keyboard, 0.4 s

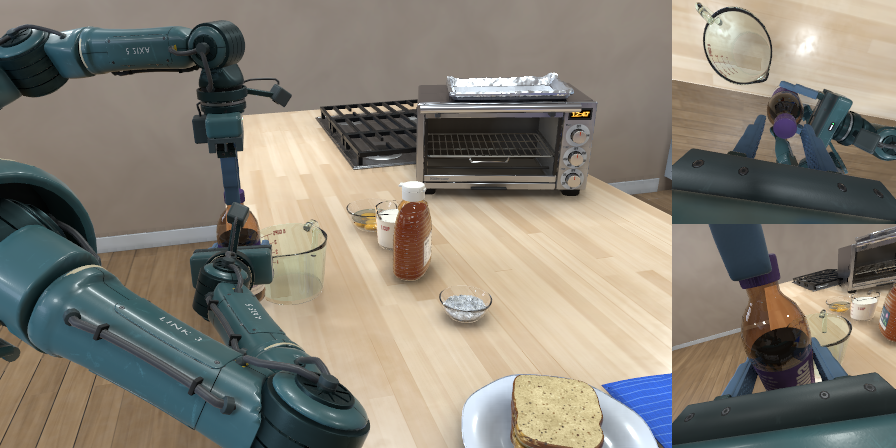R -166 383 821, -5 18 98, 100 -1 6, 66. L -166 279 812, -1 100 1, 14 1 -99, 50. Camera 527, -2 39 92, 100 4 0

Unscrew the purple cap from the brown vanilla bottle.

R> x10 L> f1 x40
